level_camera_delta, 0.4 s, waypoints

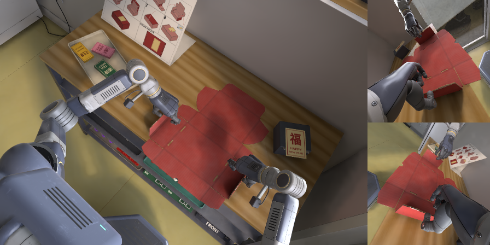R 272 1007 294, -3 100 3, -66 -4 75, 22, tips 16 22 104, 16 76 108, 6 44 74, -10 40 66, -21 39 59. L 9 1006 507, 4 100 -1, -87 4 49, 23, tips 16 -21 105, 16 -76 108, 6 -44 74, -10 -40 66, -21 -39 59. Base. Camera 1889, 7 89 44, 100 -8 0

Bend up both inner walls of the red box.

R521510485500500501503t501496502i500500499m500500500l500500500 L481510517499500500502t502502502i500499500m500500500r500500500l500500500 B500500500
